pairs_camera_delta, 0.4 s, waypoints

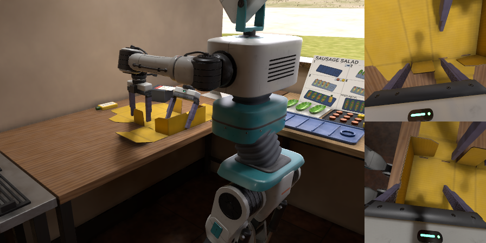R -25 5 1483, -32 95 -2, -73 -24 64, 124. L -198 -26 1484, -1 93 36, 72 25 -65, 104. Base. Camera 550, 0 -93 -36

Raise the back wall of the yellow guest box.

R: position x=+1 y=+11 z=+5 rotation rx=-0.9 ry=+0.4 rz=-1.7 grip=-1 | L: position x=+0 y=+3 z=+0 rotation rx=-0.1 ry=+0.0 rz=-0.1 | base forward=+0 left=+0 turn_left=+0.0
